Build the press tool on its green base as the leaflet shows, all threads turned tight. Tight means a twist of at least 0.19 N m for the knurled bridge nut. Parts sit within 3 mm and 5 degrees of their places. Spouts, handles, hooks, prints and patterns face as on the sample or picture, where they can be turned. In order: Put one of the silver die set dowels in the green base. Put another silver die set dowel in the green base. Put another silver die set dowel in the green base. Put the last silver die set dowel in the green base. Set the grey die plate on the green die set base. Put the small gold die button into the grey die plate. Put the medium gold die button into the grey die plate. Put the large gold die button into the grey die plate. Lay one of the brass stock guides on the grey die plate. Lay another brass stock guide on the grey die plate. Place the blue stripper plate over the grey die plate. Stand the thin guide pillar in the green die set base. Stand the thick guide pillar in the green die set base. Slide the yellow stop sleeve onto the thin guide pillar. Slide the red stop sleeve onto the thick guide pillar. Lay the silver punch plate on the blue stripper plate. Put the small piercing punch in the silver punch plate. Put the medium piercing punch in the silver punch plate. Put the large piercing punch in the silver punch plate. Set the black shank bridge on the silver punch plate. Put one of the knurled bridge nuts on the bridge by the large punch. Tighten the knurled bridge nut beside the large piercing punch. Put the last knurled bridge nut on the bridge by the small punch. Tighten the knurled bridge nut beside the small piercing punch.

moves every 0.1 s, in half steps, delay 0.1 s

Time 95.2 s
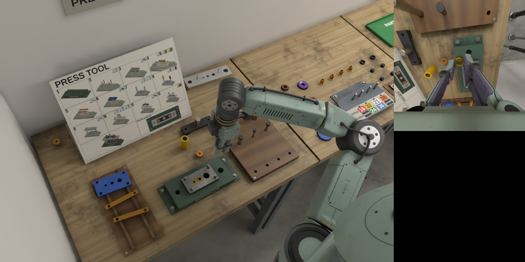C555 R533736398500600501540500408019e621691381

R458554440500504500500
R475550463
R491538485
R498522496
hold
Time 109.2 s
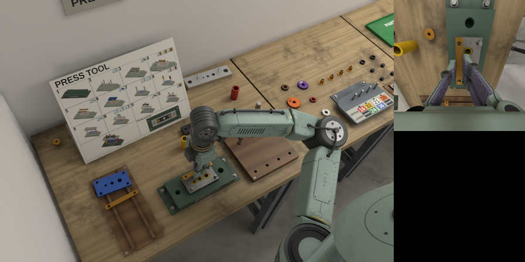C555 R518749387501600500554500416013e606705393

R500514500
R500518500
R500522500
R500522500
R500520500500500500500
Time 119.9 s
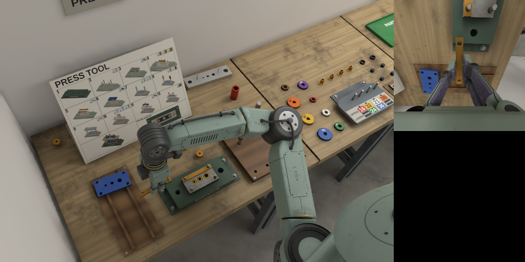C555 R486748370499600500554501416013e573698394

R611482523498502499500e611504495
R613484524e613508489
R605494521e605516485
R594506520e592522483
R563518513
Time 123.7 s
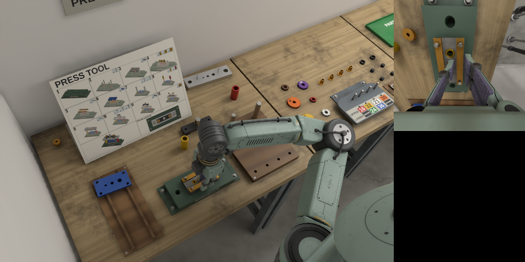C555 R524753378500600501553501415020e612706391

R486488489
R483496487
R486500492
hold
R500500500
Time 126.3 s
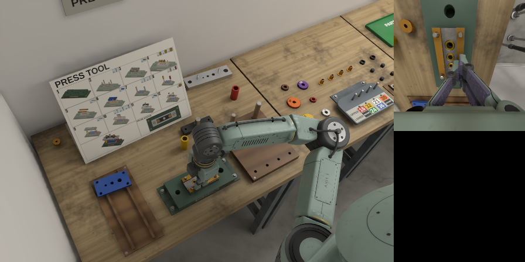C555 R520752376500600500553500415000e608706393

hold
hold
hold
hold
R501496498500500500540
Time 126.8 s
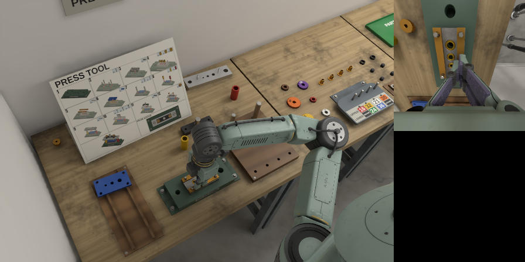C555 R520752376500600500553500415000e608706393

R498488499500500500540
R486472499500500500540
R464460500500500500540
R434462500500502500540e434466507
R409474500500504500540e410468509
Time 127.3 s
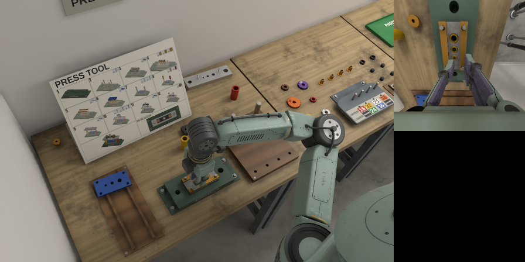C555 R517747376500600500553500415022e604704393

R396490500500504500540e398476507
R392500502502504501533
R395506502502504501500
R392510499502506501500
R393512501502506501500e400500488
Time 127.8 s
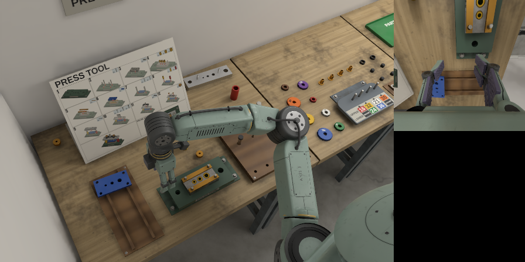C555 R487744376501600500549499413071e577698395

R393514501500506503500e402502482
R390514501500506503500e403508478
R393518501e402512472
R396524500502504501500e406514468
R405528502502504501500
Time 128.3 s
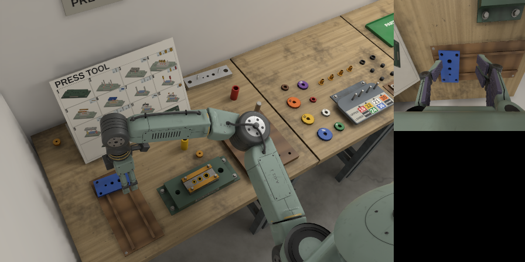C555 R459748376501600499545499411073e550700390

R429532503
R459530501
R482520501
hold
hold
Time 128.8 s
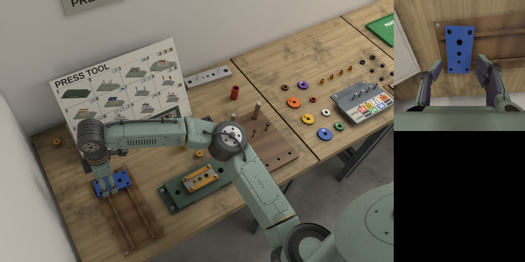C555 R446755376501600500544500410073e535704384

hold
R500514503
R500526503500502500500
R500530503
R500522500
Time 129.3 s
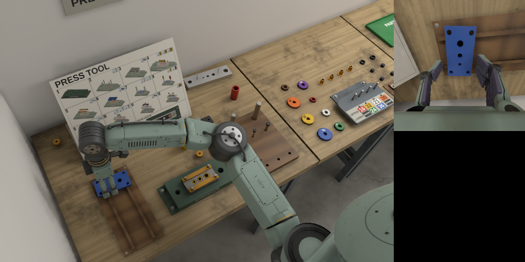C555 R446757377500600500544500410073e536706384

R500512500
hold
hold
hold
R500500500500500500460
R500500500500500500460
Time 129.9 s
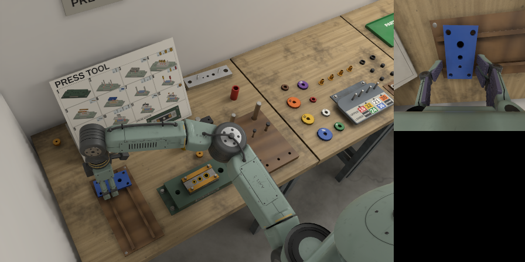C555 R446760377500600500543500410073e536708385

R500500500500500500460
R500500500500500500460
R500500500500500500460
R500500500500500500490
R500500500500500500490
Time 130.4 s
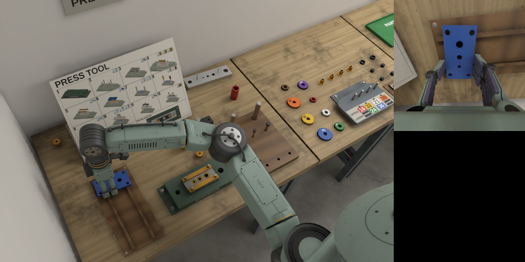C555 R446760377500600500543500410058e536708385

R500500500500500500490
hold
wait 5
R500498500
R503490502
R519474502e521482506
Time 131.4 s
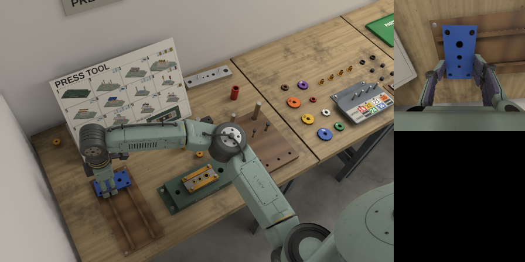C555 R446760377500600500543500410058e536708385

R542460502500498500500e540470513
R569452503500496500500
R589458503500496500500
R602466506500496500500
R603472504498494499500e597482525
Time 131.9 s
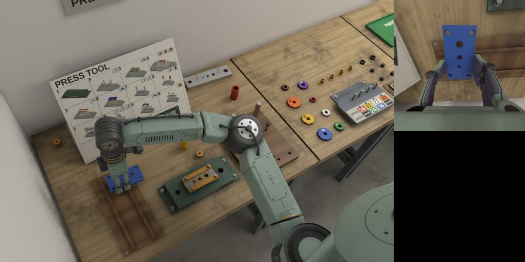C555 R460752378499600500545501411058e549702390

R606474504500494497500e598480518
R604476502500494497500e596488514
R606478504500494497500e598494510
R605480505500494497500e600496504
R608484505498494499500e602500498
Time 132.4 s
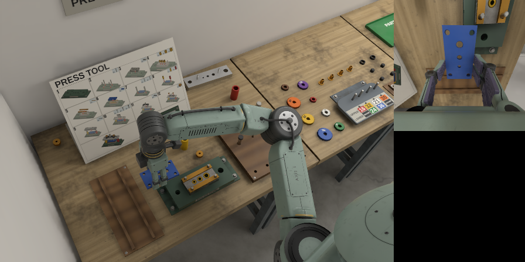C555 R484746379499600501549501413058e575699395

R608488505498494499500e603506494
R599496503e596510491
R586506503500498497500e584514489
R556516503e553516493
R526522502e527514498
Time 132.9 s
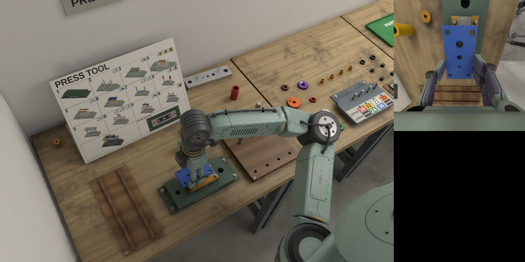C555 R513744380499600500553501415058e601701393

R507516501
hold
hold
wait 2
R501500498
R501504498
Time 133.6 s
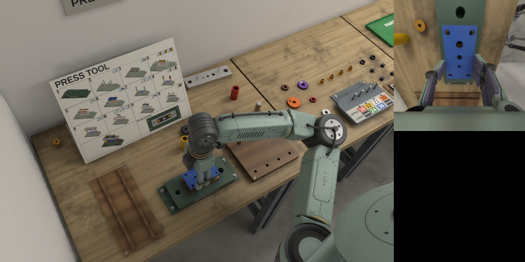C555 R517748380500600500553500415058e605703393

R500508500
R500508500
R500508500
R500512500
R502516501
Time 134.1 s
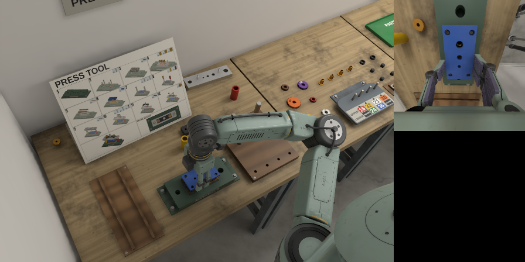C555 R517749380500600500553500415058e605704393

R500498500500500500500
hold
hold
hold
hold
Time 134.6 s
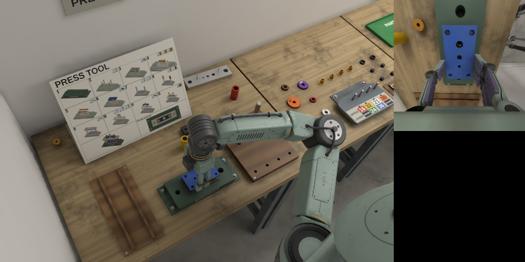C555 R517749380500600500553500415058e605704393

hold
R500502503500498500500
R500506503
R499508502500500500500
R498508499500504500500
R500508497
R501510496500502500500
R504510498500500500500
R506510499500498500500
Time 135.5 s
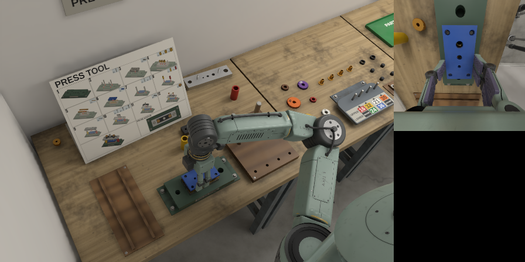C555 R517749380500600500554500416058e605704393

R504510501500502500500
R503508502500504500500
R502506504500502500500
R499506504500500500500
R498508503
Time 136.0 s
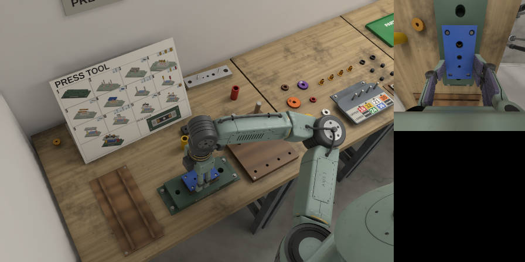C555 R517750380500600500554500416058e605705393

R497508500
R499506502
R502506501
hold
hold
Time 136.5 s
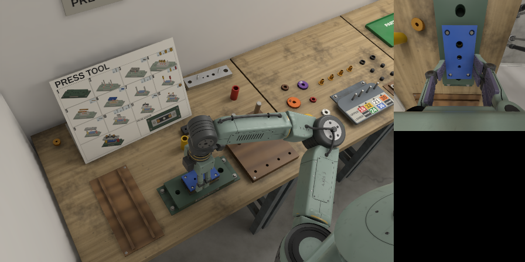C555 R517750380500600500554500416058e605705394

R502508501
R502512501
R502516501
R502520501
R502520501
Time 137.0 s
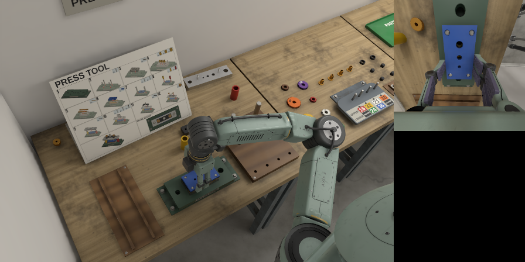C555 R517751380500600500554500416058e605706394

R500498500
hold
hold
hold
hold
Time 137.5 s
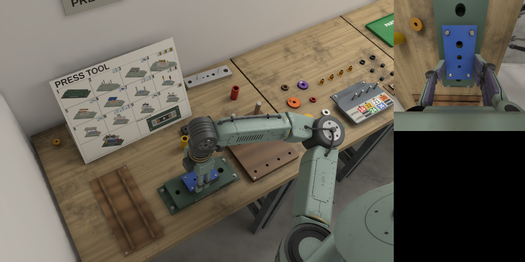C555 R517751380500600500554500416058e605706394

hold
R502500501500500500510
R502500501500500500506
hold
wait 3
R497488498
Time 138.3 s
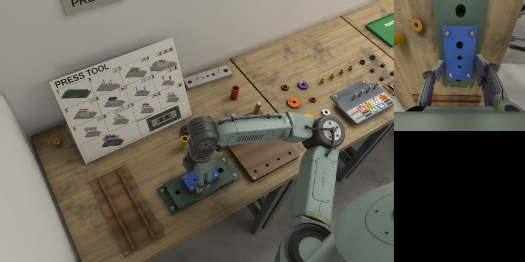C555 R517751380500600501554500416064e605706394

R492480494
R480484490
R473494486
R480500490
hold
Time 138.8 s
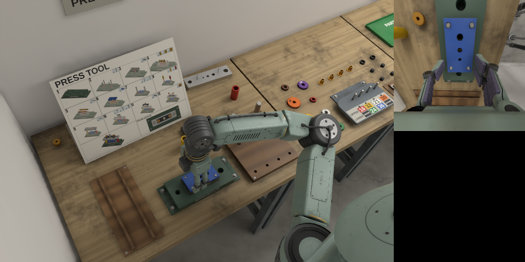C555 R514748378500600500554500416064e601704394

hold
hold
R500500500500500500460
R500500500500500500460
R500500500500500500460
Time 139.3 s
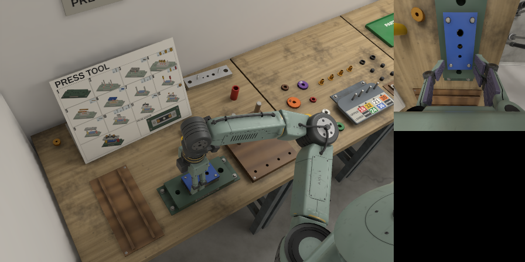C555 R513748377500600500554500416064e600704394

R500500500500500500460
R500500500500500500460
R500500500500500500460
R500500500500500500465
hold
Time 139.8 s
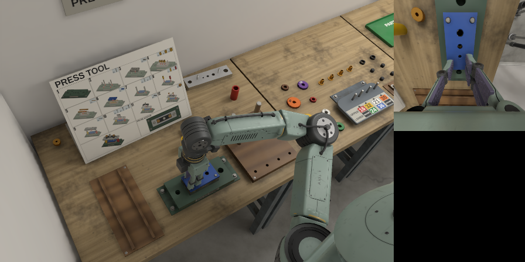C555 R513748377500600500554500416026e600704394

hold
hold
hold
hold
R500502500
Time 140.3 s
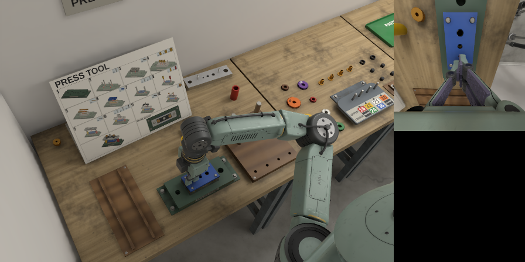C555 R513748377500600500554500416000e600704394

R500506500
R500512500
R500512500
R500512500e503500500
R500516500
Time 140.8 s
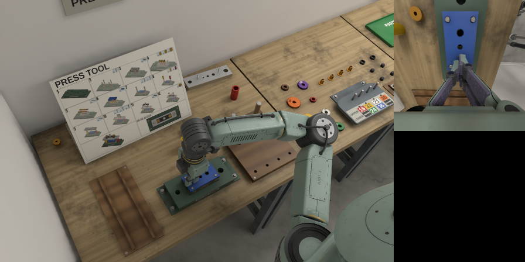C555 R513750377500600501554501416000e600705395

R500520500
R502522501
R502526501
R502530501498500499500
R502536501
R502540501
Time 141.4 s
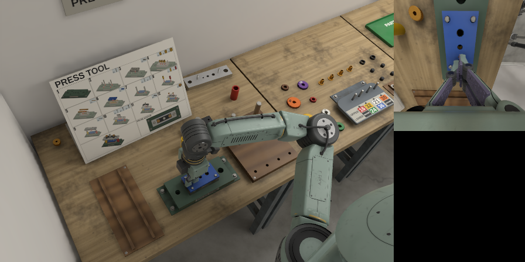C555 R513750377500600501553501415000e600705395

R499504502
hold
hold
hold
hold
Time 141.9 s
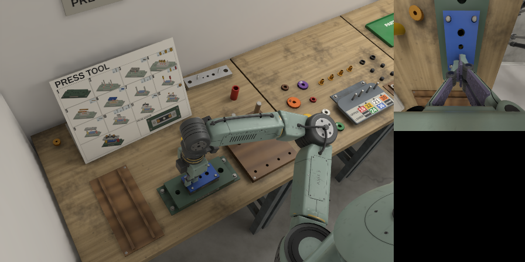C555 R512750378500600500553500415000e600705395

hold
R503498500
R506490502
R514472518
R525456540
R539454563e546472480
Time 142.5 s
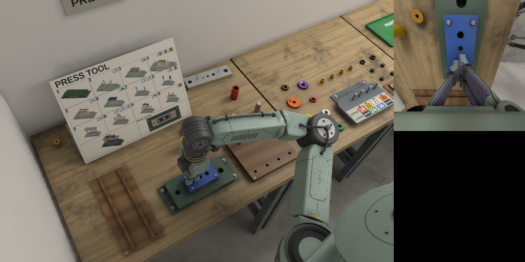C555 R514748379500600500553500416000e601705394

R549460581e556458470
R554464590e550474475
R556468591e541496483
R556472594500502500500e534506489
R557474593e529486482
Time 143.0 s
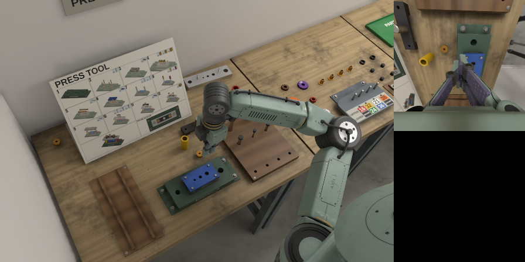C555 R527737400500600500553500415000e613699389

R558474595e526470477
R556476594e515478484
R555482593e511496493
R551490588e503504500
R541504567e503510502
